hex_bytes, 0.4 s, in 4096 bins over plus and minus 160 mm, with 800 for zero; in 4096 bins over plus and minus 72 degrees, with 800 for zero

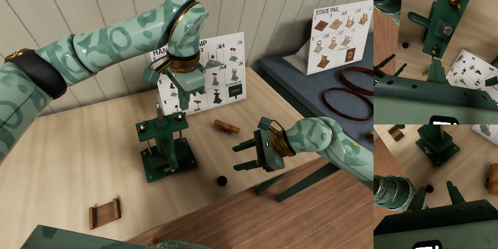R 159 469 234, -67 74 8, 12 0 99, 54. L -8 326 324, 0 100 0, -48 0 88, 0. Base. Head 9 52. Camera 584, 0 79 62, 100 0 0

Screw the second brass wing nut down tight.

8008008008008008008288CC79C839805801816B7D800800800800800
